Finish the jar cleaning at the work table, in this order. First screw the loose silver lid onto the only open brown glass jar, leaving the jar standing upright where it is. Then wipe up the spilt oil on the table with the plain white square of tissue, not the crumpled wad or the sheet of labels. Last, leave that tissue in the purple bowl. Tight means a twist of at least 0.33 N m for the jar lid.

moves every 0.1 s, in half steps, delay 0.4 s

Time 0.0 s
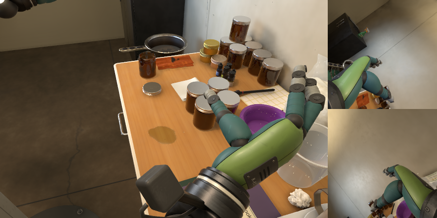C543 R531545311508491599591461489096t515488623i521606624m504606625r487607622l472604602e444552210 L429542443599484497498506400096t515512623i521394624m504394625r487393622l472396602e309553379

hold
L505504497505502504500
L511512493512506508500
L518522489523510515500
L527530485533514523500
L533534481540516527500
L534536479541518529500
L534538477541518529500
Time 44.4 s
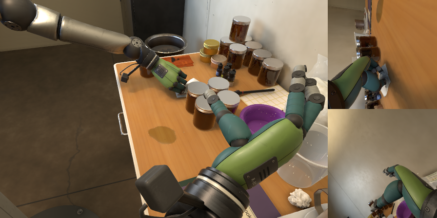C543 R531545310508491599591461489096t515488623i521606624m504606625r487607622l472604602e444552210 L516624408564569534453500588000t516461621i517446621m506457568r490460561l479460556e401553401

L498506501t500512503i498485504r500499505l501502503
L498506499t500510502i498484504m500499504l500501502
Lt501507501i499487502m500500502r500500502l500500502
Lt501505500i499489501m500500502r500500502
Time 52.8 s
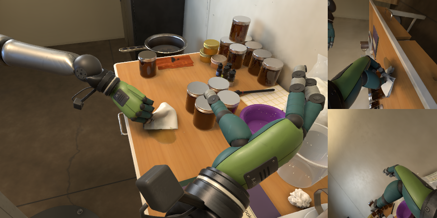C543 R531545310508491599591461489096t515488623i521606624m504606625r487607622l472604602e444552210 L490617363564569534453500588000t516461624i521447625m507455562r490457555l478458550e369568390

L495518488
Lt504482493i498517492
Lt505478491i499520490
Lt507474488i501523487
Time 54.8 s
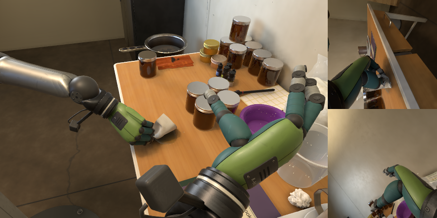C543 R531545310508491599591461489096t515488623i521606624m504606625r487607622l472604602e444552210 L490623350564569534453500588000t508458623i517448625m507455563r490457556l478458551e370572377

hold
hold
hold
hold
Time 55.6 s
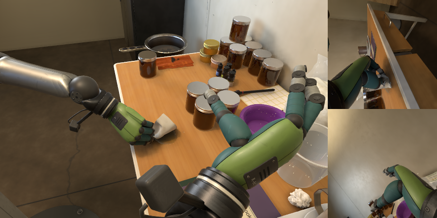C543 R531545310508491599591461489096t515488623i521606624m504606625r487607622l472604602e444552210 L490623350564569534453500588000t508458623i517448625m507455563r490457556l478458551e370572377

L499498502t508487494i502513493m500502503r500500503l501502504
L499496502t507508501i499492500m500502509r500504506l501502506
Lt507516502i498484501m500501506r500502505l501502507
L500500500t507518502i498482501
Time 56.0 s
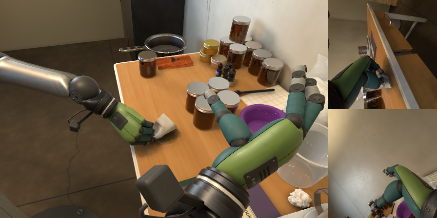C543 R531545310508491599591461489096t515488623i521606624m504606625r487607622l472604602e444552210 L490623350564569534453500588000t508458623i517448625m507455563r490457556l478458551e370572377

Lm500500502r500500502l500501503
Lt501504500i500497500r500500502
L498496499t500501500i501500500r500500502
L492476498t499501500i500499500m499500502r500500502
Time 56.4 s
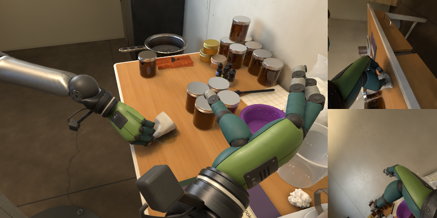C543 R531545311508491599591461489096t515488623i521606624m504606625r487607622l472604602e444552210 L490622351564569534453500588006t514468624i516438625m507457570r490460562l479460557e370572377

L485458493498498501500t500502500i500498500r500500502
L479456494487486502500t500505500i500495500m500500502
L478464495476472503500t500503500i500498500
L483478501468466503500t500506500i500495500
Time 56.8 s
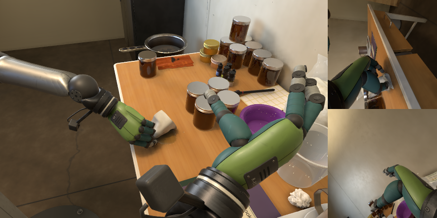C543 R531545311508491599591461489096t515488623i521606624m504606625r487607622l472604602e444552210 L490622350564569534453500588017t516476624i515431625m507457572r490460564l479461559e370572377

L488490505465462504500t500503500i500498500e475504446
L490496505463460503500t500506500i500494500e479502458
L490494505463460503500t500502500i500498500e482500463
L488494507463460503500t500506500i500494500e482500463
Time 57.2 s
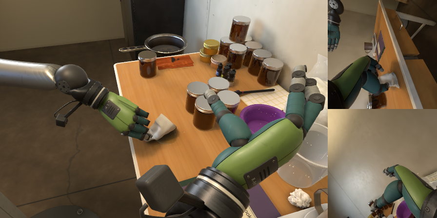C543 R531545310508491599591461489096t515488623i521606624m504606625r487607622l472604602e444552210 L485613349558575533441510580023t515480624i515427625m506457574r490460566l479461559e363573371

L489494507463462503500t500502500i500498500e485498462
L490496505463462503500t500507500i500493500e487498460
L488496505463460503500t500502500i500498500e489496461
L487496509465460504500t500507500i500494500e488496463
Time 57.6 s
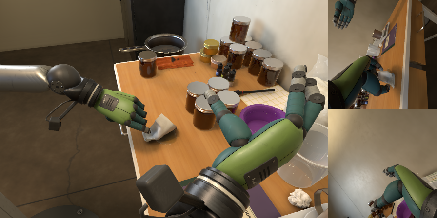C543 R531545310508491599591461489096t515488623i521606624m504606625r487607622l472604602e444552210 L482612351546585526420527554030t515484624i515422625m507457574r490460566l479461559e359574361

L489496507467464505500t500502500i500498500e492496466
L492498506472470504500t500506500i500495500e495496475
L495498503480478502500e496498486
L497498503491488501500t500503500
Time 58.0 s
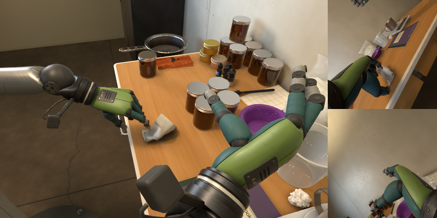C543 R531545310508491599591461489096t515488623i521606624m504606625r487607622l472604602e444552210 L479611352538592513408535519038t515490624i515416625m507457574r490460566l479461559e355573353

hold
L500500500500500500500
hold
Li500499500
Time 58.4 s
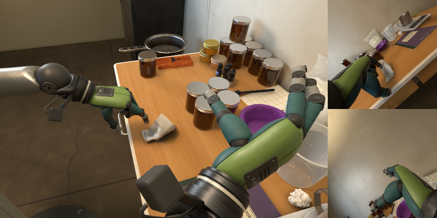C543 R531545311508491599591461489096t515488623i521606624m504606625r487607622l472604602e444552210 L478611352534594503406534493046t515495624i515412626m507457574r490460566l479461559e354573348

Lt512492502i501490498m499499506r500500502
Lt541471496i503477495m498490531r499500519l500501504
Lt555446480i507460484m497448551r496477546l497492529
Lt542428461i509459476m498404530r492427547l487458544
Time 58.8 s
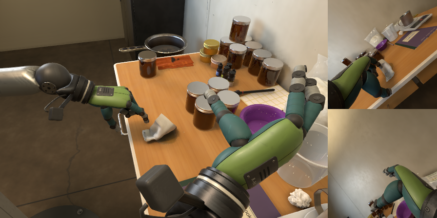C543 R531545311508491599591461489096t515488623i521606624m504606625r487607622l472604602e444552210 L478611352534594503406534493047t515496624i515411626m507457574r490460566l479461559e354573348

Lt501425452i508472480m500405499r493400513l478424525
Lt484449465m501443480r496420486l481429500
Lt487477483i502494493l494459485
Lt492493495m500492492r500490491l500485488
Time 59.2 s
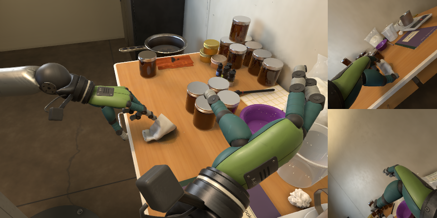C543 R531545311508491599591461489096t515488623i521606624m504606625r487607622l472604602e444552210 L478611352534594503406534493039t565459615i520379616m504430620r488452601l480460578e354573348

L500504500t496499501r500496496l502493494
L504520501t496499501m500496496r500498498l501495496e504502516
L510540501l501498498e510504528
L516564503e520504525
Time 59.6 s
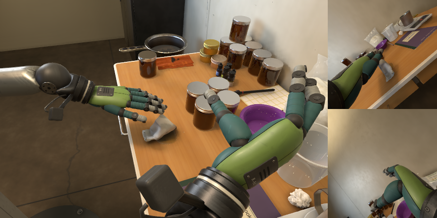C543 R531545311508491599591461489096t515488623i521606624m504606625r487607622l472604602e444552210 L478611352534594503406534493027t560397573i526358599m504352607r483358600l459383591e354573348

L518578501e528504525
L516574503l500501501e526502518
L508560502l500498497e521502506
L502548499e513500504
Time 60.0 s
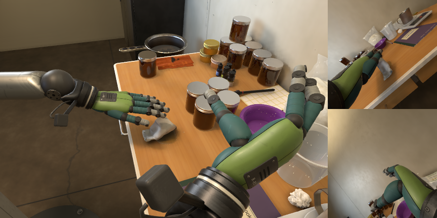C543 R531545311508491599591461489096t515488623i521606624m504606625r487607622l472604602e444552210 L479617353534594503406534493029t556396574i526357597m504347602r482355597l460378586e355573351

L502538501e512500508
L499522502l499497496
L498506499
hold
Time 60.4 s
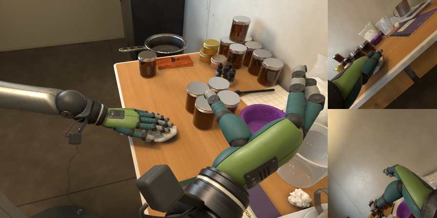C543 R531545310508491599591461489096t515488623i521606624m504606625r487607622l472604602e444552210 L482632353534594503406534493029t556396574i526357597m504347602r482355597l461380589e361574354

hold
hold
L500502500
L500506500
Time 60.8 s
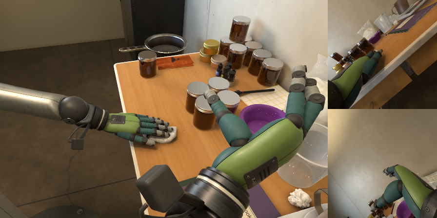C543 R531545311508491599591461489096t515488623i521606624m504606625r487607622l472604602e444552210 L482636353534594503406534493029t556396574i526357596m504347602r482355597l461380588e362574355

L500508500
L500508500
L500508508
L495510524
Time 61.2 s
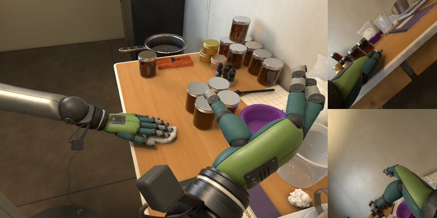C543 R531545311508491599591461489096t515488623i521606624m504606625r487607622l472604602e444552210 L482636353534594503406534493029t556396574i526357596m504347602r482355597l461380588e362574355

L484510531i500501502m500501501
L467508525
L458508506m499503503
L461508484i499503504
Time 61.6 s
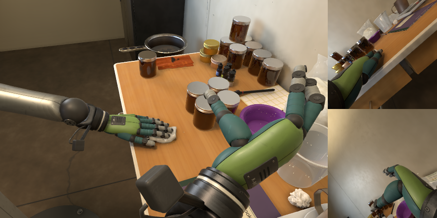C543 R531545310508491599591461489096t515488623i521606624m504606625r487607622l472604602e444552210 L482638354535594503407535493030t556396574i527356595m505346601r482355597l461380588e363574355

L471510464i500504505m499504504
L485510454i500504505m500504505
L503510451i501505506
L522512456m502505506l500498496
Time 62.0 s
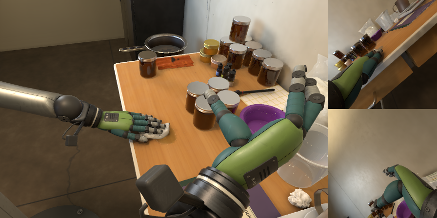C543 R531545311508491599591461489096t515488623i521606624m504606625r487607622l472604602e444552210 L476638357535593503407536493032t556396574i527354594m504345599r482355597l461379588e357574359

L535512469i502505506
L542510486i503505506m503506506r500501501l500497496
L544510505i503506506m503506507l500501500
L539512524i502506506m503506507l499498497
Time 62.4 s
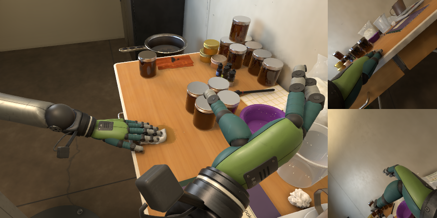C543 R531545311508491599591461489096t515488623i521606624m504606625r487607622l472604602e444552210 L475639348536593503407537492031t556396574i525355595m502345599r482355597l460379588e355573350

L528512538l500501501
L510512549l499497495
L490512553i497505506m498506506l499497496
L471512546i496505506m496506506l499496495
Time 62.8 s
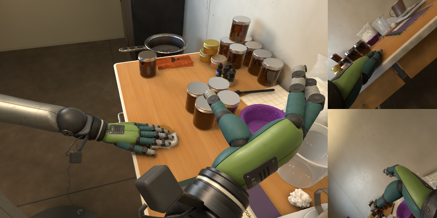C543 R531545310508491599591461489096t515488623i521606624m504606625r487607622l472604602e444552210 L484638347538593503408538493030t556396574i528356596m505346601r482356598l461380589e364573346

L459512531i495505506l499497496
L447512515i495506506m495506507
L447514494l500501501
L453514475i497506507
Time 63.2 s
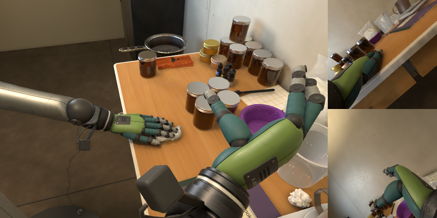C543 R531545310508491599591461489096t515488623i521606624m504606625r487607622l472604602e444552210 L485638356537593503408538494030t556396574i530356596m508346601r482356598l461379588e366574356

L466514460m499507508l500498497
L482514450l499497495
L499516448i502507507m503507508
L519514453i504507507m505508508
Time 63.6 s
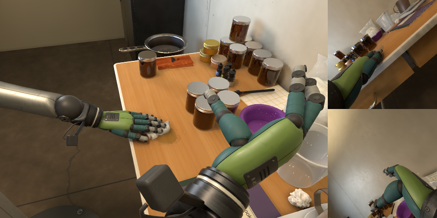C543 R531545311508491599591461489096t515488623i521606624m504606625r487607622l472604602e444552210 L476639358537593503407537493030t556396574i525356596m502345600r482356598l461380589e358574359

L533514466i505507507r500499500l500498497
L545514482i506507507m506508508
L545514503i506506506m506507508l500501501
L539512524m505507508r500500499l500498497
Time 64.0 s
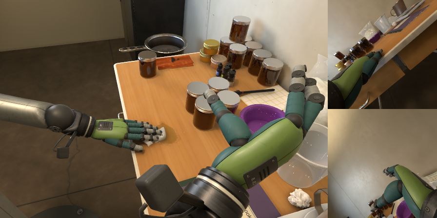C543 R531545311508491599591461489096t515488623i521606624m504606625r487607622l472604602e444552210 L475638349538593503408538492030t556396574i522356596m499346601r482356598l460379588e355573349

L526512539i502505505r500499498
L512512550r500500499
L490512551i497504504m497506507r500500501l499497496
L471514548i495504504m495506506
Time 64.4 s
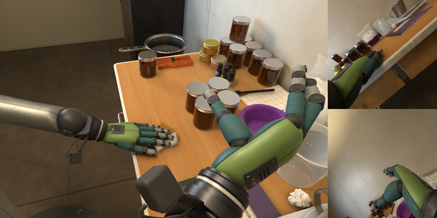C543 R531545310508491599591461489096t515488623i521606624m504606625r487607622l472604602e444552210 L484638347539592503408539492029t556396574i529358598m506347602r482355597l461381590e364573346

L456514535i495504504m494506506
L447512515i495504505m494507507r501500500
L448514492i496504505m495507507r500501500
L458514473i497504505m496507507
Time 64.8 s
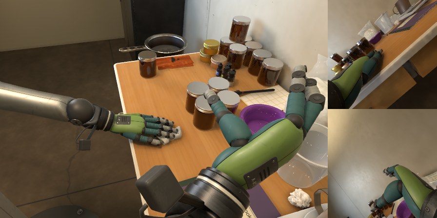C543 R531545310508491599591461489096t515488623i521606624m504606625r487607622l472604602e444552210 L485638356538593503408538494029t556396574i531358597m510347602r482354597l461380588e366574356

L474514461m498508508
L493514456m501508509
L508514461i502505506m504508509
L519514472i504505506m506508509
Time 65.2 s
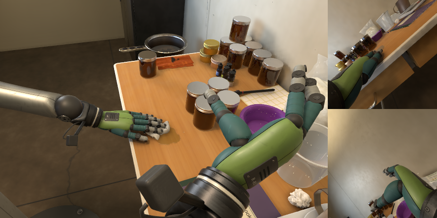C543 R531545311508491599591461489096t515488623i521606624m504606625r487607622l472604602e444552210 L476638358537593503407537493030t556396574i525356596m503346601r482355598l461379588e357574359

L524512482m507509509
L527512494i505506506m507509509
L525512501m506509509
L518514510m505508508
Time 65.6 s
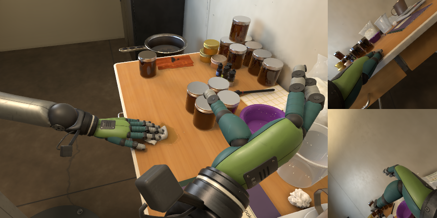C543 R531545310508491599591461489096t515488623i521606624m504606625r487607622l472604602e444552210 L476638350538593503408538492030t556396574i523356596m499346601r482356597l461379588e357573350

L511512518
L503512524i500504504
L496512526i498503503
L487514523m496506507
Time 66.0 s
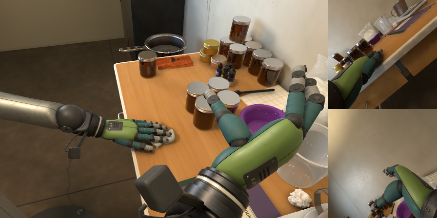C543 R531545310508491599591461489096t515488623i521606624m504606625r487607622l472604602e444552210 L482638350538592503408539492029t556396574i528358598m505347602r482356597l461379588e362573348

L478514518i496503503m494506507
L472512508i496503503m493507508
L472512510i496503504m493508508
L471514527
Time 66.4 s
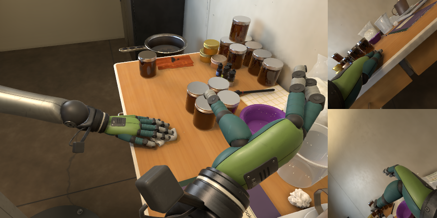C543 R531545310508491599591461489096t515488623i521606624m504606625r487607622l472604602e444552210 L483638354538593503408538494028t556396574i530358598m511348602r482356597l461379588e363574354

L472514544m495508509l500501501
L472512550l500498497
L471512552m495509510
L471512552
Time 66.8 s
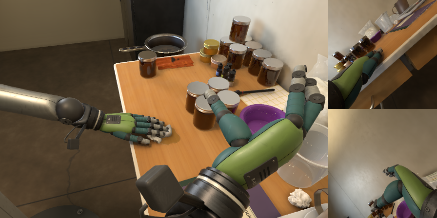C543 R531545310508491599591461489096t515488623i521606624m504606625r487607622l472604602e444552210 L478638356537593503407537494030t556396574i527356596m506346601r482356597l460379588e359574356

L474512551i498505505m495509509
L475512549m495510509
L478514537m495510509
Li497504504
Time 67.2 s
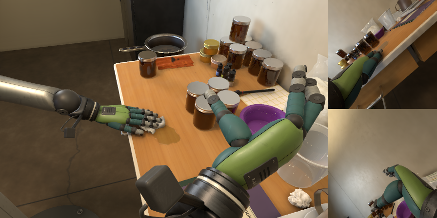C543 R531545310508491599591461489096t515488623i521606624m504606625r487607622l472604602e444552210 L473639366537593503407537494030t556396574i527356596m505346601r482356597l461380588e354573365

L493514508
Ll499498497
Lm495509510
hold
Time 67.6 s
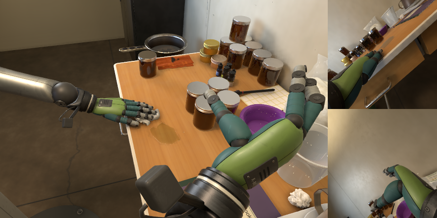C543 R531545310508491599591461489096t515488623i521606624m504606625r487607622l472604602e444552210 L469639373537593503407537494030t556396574i527357597m505346601r482356597l461379588e350572373

Li498504505
Lm495510510
hold
Li499504504
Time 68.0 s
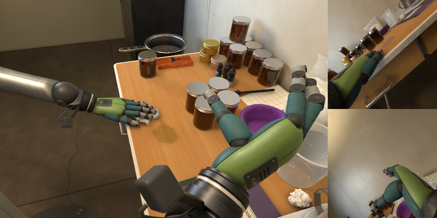C543 R531545310508491599591461489096t515488623i521606624m504606625r487607622l472604602e444552210 L469639373537593503407538494030t556396574i526357597m504346601r482356597l461380588e350572374

Li499504504m496510509
hold
L502514494501496509500
L508516480503496511500i499503504
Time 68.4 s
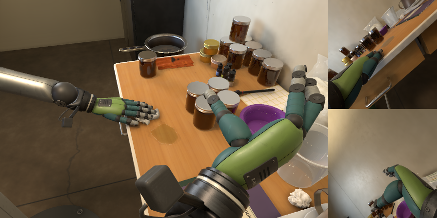C543 R531545310508491599591461489096t515488623i521606624m504606625r487607622l472604602e444552210 L469639373538593503408538495030t556396574i526357597m504346602r482356597l461380588e350572374

L514518469505498512500
L520516462507498512500i502504504m502509509
L521516458507500512500i504504504m506509510
L518516455506502514500m508509510
